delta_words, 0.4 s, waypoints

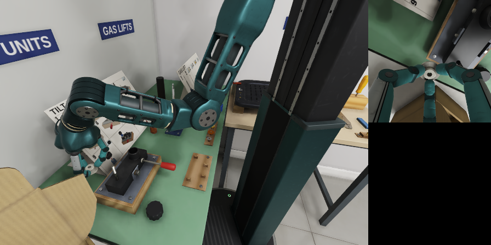R -275 372 325, -9 100 0, 93 9 -35, 23, tips 0 -18 152, 18 10 153, -18 10 153. Base. Camera 529, -1 57 82, 100 1 0

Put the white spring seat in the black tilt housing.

R right 60 up 17 away 7 cw 15 tipright 5 close 14t500516492i479488488m521488488 B500500500
